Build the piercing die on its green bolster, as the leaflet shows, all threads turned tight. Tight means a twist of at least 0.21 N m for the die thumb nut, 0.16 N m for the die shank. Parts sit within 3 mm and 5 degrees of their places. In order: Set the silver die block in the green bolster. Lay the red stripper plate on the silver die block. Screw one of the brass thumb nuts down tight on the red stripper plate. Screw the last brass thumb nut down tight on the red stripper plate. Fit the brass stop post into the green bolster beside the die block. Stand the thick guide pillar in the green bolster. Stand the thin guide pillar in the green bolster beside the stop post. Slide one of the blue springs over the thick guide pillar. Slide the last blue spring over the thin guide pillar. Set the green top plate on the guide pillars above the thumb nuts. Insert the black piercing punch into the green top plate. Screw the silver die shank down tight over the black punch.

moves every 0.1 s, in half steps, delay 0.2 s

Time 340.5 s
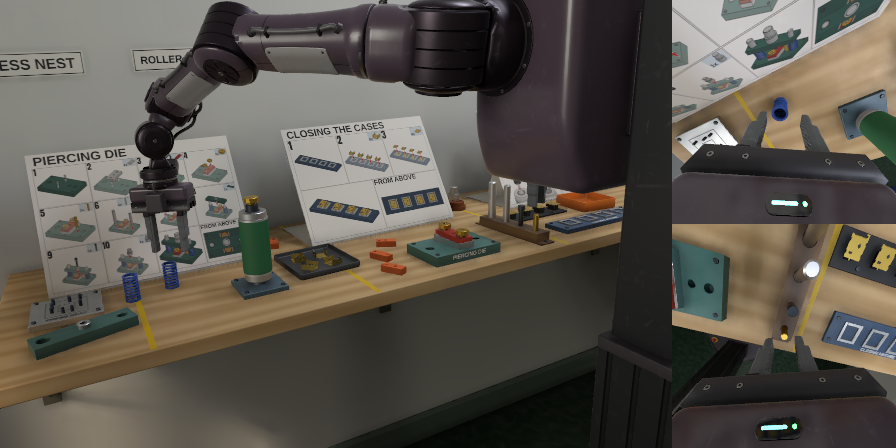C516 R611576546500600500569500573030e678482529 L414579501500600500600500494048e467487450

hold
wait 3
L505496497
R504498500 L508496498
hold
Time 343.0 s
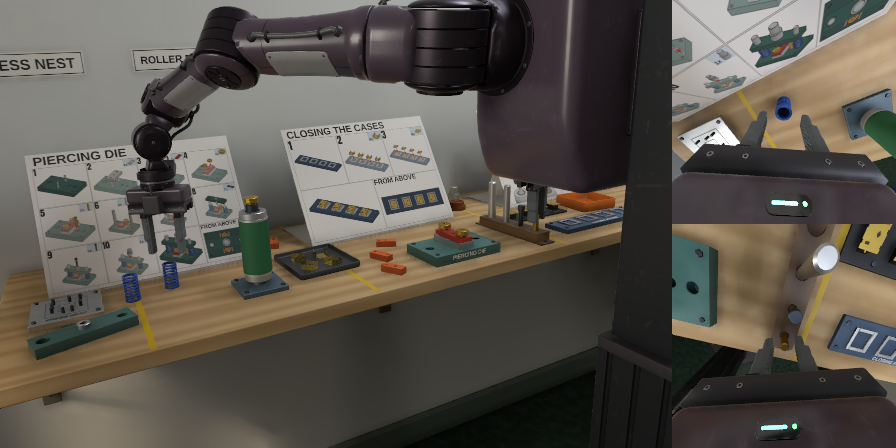C516 R611585545500600500569500573016e677485531 L414579500500600500600500494048e467488449

hold
hold
R502492499
R502480499
R497458499499498503500
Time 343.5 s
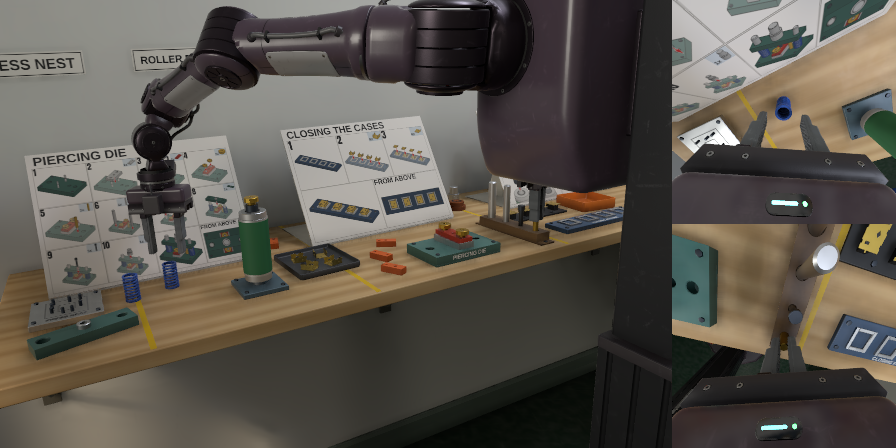C516 R611585545500600500569500573011e677485531 L415579500500600500600500494048e467488449

R491432496499494503500
R470434491500476500500
R440464483499448498500e442466532
R415492478500430500500
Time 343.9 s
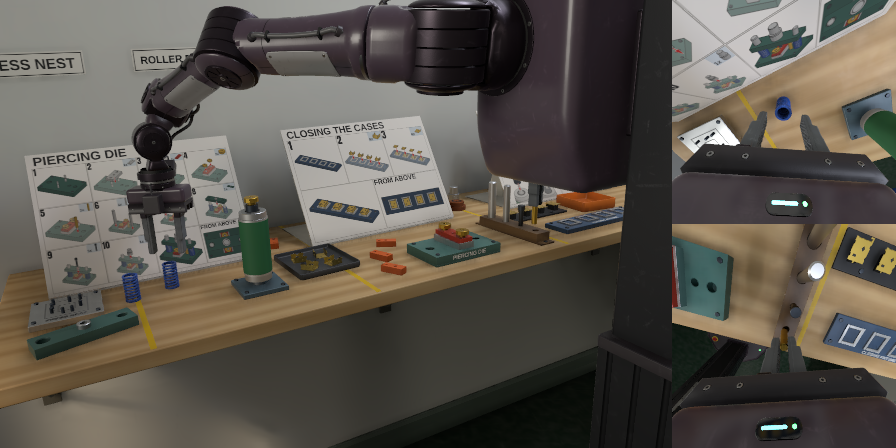C516 R608573545499600500563500578011e677482530 L415579500500600500600500494048e467488449

R406508478500424500500
R407516476500424500500
R411516476501424502500
R416516475499428503500e406494520
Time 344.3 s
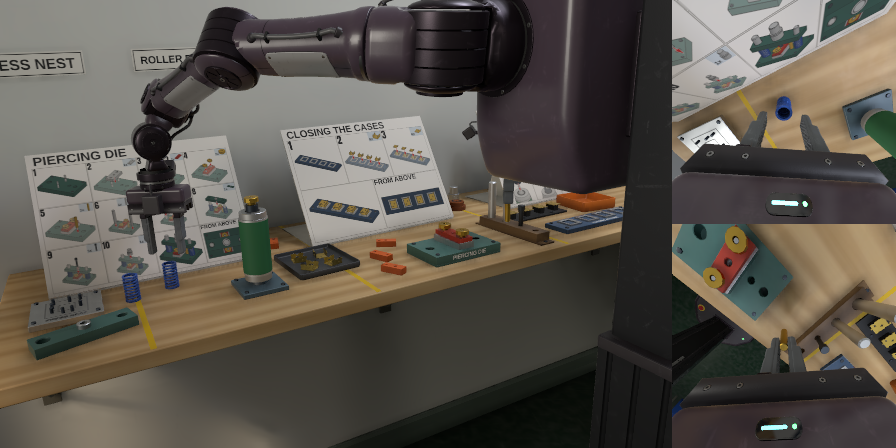C516 R588574540501600499511501599011e657477539 L414579501500600500600500494048e467488449

R424514478501434502500e408492512
R440510483501448502500
R459506488500466500500
R479502495500480500500
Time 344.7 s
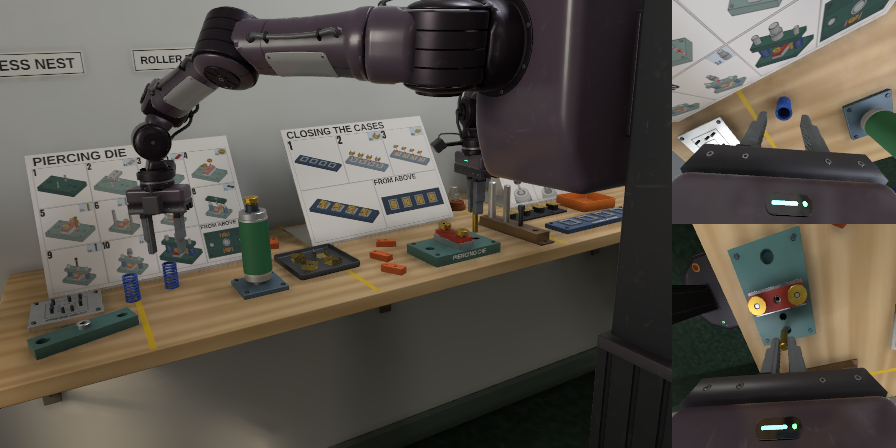C516 R571577535500600499463501593011e638476542 L414579500500600500600500494048e467488449

hold
hold
hold
hold
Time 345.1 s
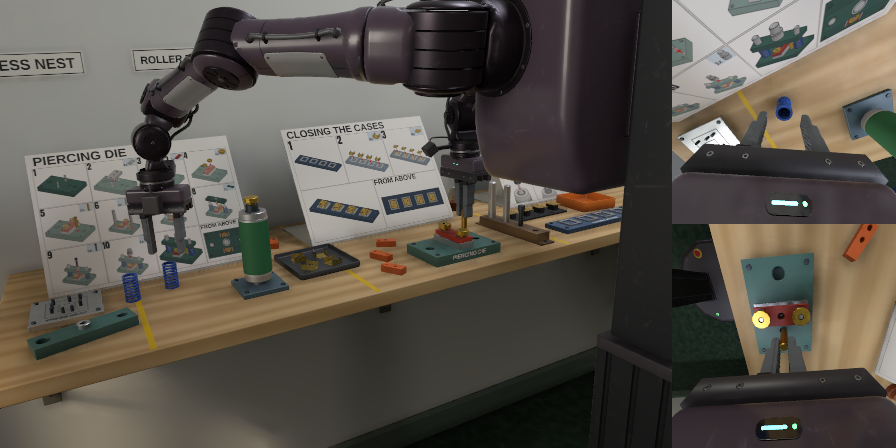C516 R568578535500600499455501589011e635476542 L414579501500600500600500494048e467488449

R504502498
R504506498
R505508497 L505498497
R505510497
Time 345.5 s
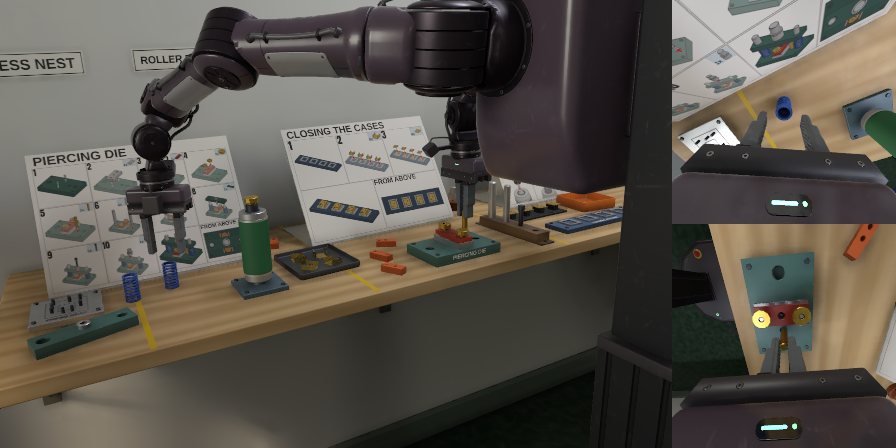C516 R568578535500600499455501589011e635477542 L414579500500600500600500494048e467488449

R504510498
R504510498
R504510498
R503510501
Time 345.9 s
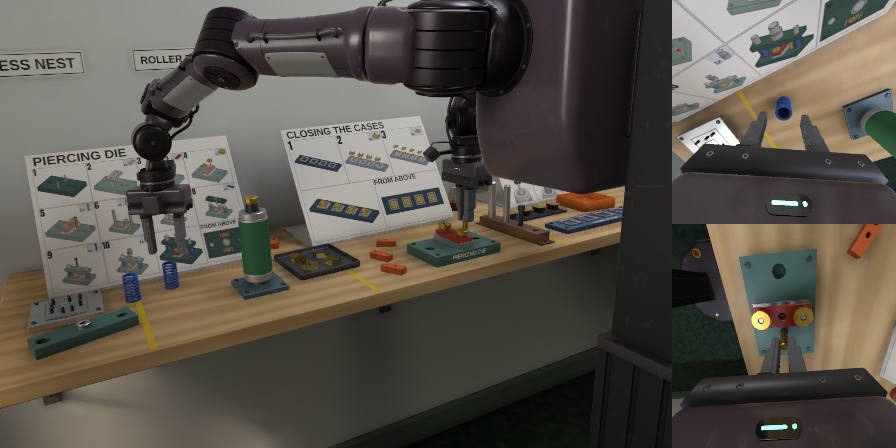C516 R569581535500600499455501589011e635478542 L414579500500600500600500494048e467488449

R502510499
R504510498
R504510498
R502510499
